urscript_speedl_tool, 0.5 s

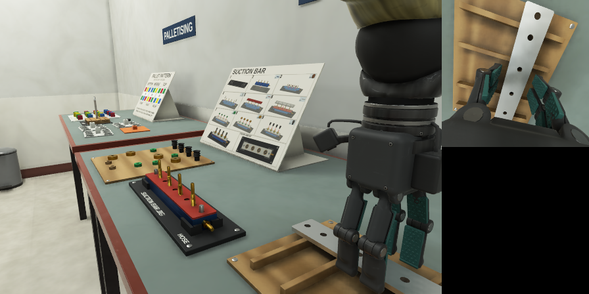R 177 202 293, 0 100 0, 86 0 51, 62. Camera 1019, -1 24 97, 100 2 0

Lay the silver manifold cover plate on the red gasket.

speedl(in_tool([0.000, 0.001, 0.005, 0.00, 0.00, -0.01]), a=5)
rq_move(204)
